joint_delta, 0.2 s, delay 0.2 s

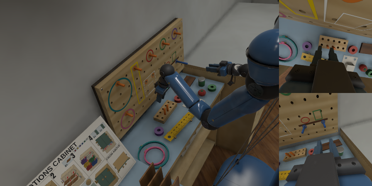R joints 5 -36 138 -6 -25 7, 428 -258 229, 96 -13 -23, -14 -99 -1, 25. L joints -18 24 98 -6 -106 16, 593 70 180, 29 0 -96, 1 -100 0, 25. Torso joints 664. Base. Camera 37 819 1016, 53 -56 -64, -80 -57 -17

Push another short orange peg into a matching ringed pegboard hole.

R500499501499501501500 L500565290553488520500 B500500500
